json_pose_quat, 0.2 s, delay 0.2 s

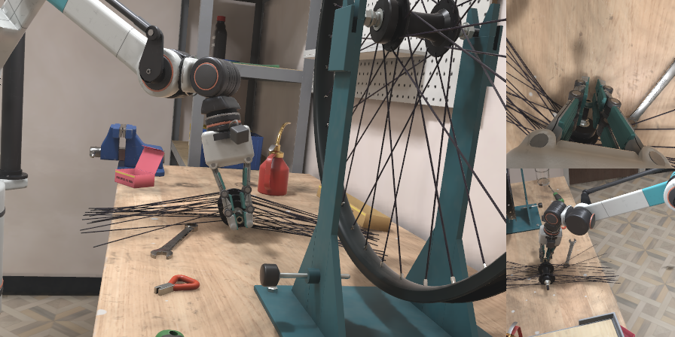R 796 113 41, 30 2 -95, -74 -62 -25, 14. Camera 1303 -673 275, -52 84 -15, 84 54 10
{"arm": {"position": [0.796, 0.113, 0.041], "rotation": [0.073, -0.891, 0.428, -0.134], "gripper": 0.014}}

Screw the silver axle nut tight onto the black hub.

{"arm": {"position": [0.801, 0.117, 0.041], "rotation": [-0.185, -0.895, 0.406, -0.016], "gripper": 0.000}}
